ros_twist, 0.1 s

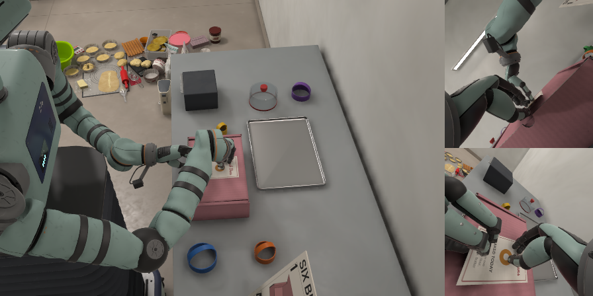R 482 105 903, 1 0 -100, 52 85 1, 13, tips 12 27 105, 18 52 105, 3 52 105. L 406 100 910, 77 -3 -64, -64 5 -77, 16, tips 12 -24 105, 18 -53 105, 3 -53 105. Base. Camera 427 -707 1880, 4 66 -75, 100 -8 -2

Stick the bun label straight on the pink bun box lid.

right_twist: {linear: {x: 0.000, y: 0.000, z: 0.000}, angular: {x: 0.00, y: 0.00, z: 0.00}}
right_gripper: {position: 0.014}
right_thumb: {thumb_x: 0.000, thumb_y: 0.000, thumb_z: 0.000}
right_index: {index_x: 0.000, index_y: 0.000, index_z: 0.000}
right_middle: {middle_x: 0.000, middle_y: 0.000, middle_z: 0.000}
left_twist: {linear: {x: -0.061, y: 0.003, z: 0.023}, angular: {x: 0.03, y: 0.05, z: 0.04}}
left_gripper: {position: 0.018}
left_thumb: {thumb_x: 0.000, thumb_y: 0.000, thumb_z: 0.000}
left_index: {index_x: 0.000, index_y: 0.000, index_z: 0.000}
left_middle: {middle_x: 0.000, middle_y: 0.000, middle_z: 0.000}
cmd_vel: {linear: {x: 0.000, y: 0.000}, angular: {z: 0.00}}
